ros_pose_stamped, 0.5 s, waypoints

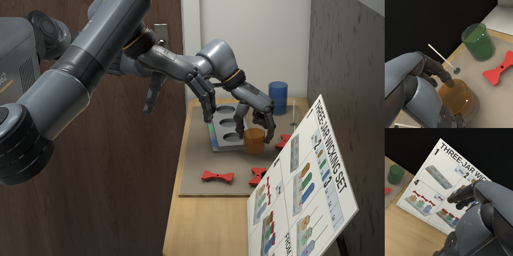R 480 -75 284, 0 0 -100, 100 0 0, 96, tips 17 -13 122, 29 106 123, 6 107 125, -18 107 121. L 617 235 75, 0 0 -100, -98 18 0, 32, tips 16 -12 124, 26 -76 125, 6 -44 64, -13 -42 57. Base. Camera 664 -1103 753, -14 89 -44, 99 13 -4
right_pose: {position: {x: 0.4800, y: -0.0747, z: 0.2837}, orientation: {x: -0.707, y: -0.707, z: 0.000, w: 0.001}}
right_gripper: {position: 0.0960}
right_thumb: {thumb_x: 0.0168, thumb_y: -0.0127, thumb_z: 0.1219}
right_index: {index_x: 0.0291, index_y: 0.1060, index_z: 0.1235}
right_middle: {middle_x: 0.0056, middle_y: 0.1070, middle_z: 0.1246}
right_ring: {ring_x: -0.0180, ring_y: 0.1068, ring_z: 0.1211}
left_pose: {position: {x: 0.6173, y: 0.2347, z: 0.0745}, orientation: {x: 0.642, y: -0.767, z: 0.002, w: 0.001}}
left_gripper: {position: 0.0317}
left_thumb: {thumb_x: 0.0161, thumb_y: -0.0120, thumb_z: 0.1235}
left_index: {index_x: 0.0262, index_y: -0.0763, index_z: 0.1248}
left_middle: {middle_x: 0.0056, middle_y: -0.0441, middle_z: 0.0644}
left_ring: {ring_x: -0.0134, ring_y: -0.0416, ring_z: 0.0572}
base: {forward: 0.0000, left: 0.0000, turn_left: 0.000}

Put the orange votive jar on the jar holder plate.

right_pose: {position: {x: 0.4792, y: -0.0740, z: 0.2841}, orientation: {x: -0.707, y: -0.707, z: 0.000, w: 0.000}}
left_pose: {position: {x: 0.5775, y: 0.3432, z: 0.0933}, orientation: {x: 0.642, y: -0.767, z: 0.001, w: 0.000}}
left_gripper: {position: 0.0167}
left_thumb: {thumb_x: 0.0177, thumb_y: -0.0227, thumb_z: 0.1227}
left_index: {index_x: 0.0253, index_y: -0.0662, index_z: 0.1230}
left_middle: {middle_x: 0.0056, middle_y: -0.0451, middle_z: 0.0636}
left_ring: {ring_x: -0.0134, ring_y: -0.0421, ring_z: 0.0566}
base: {forward: 0.0001, left: 0.0000, turn_left: 0.000}
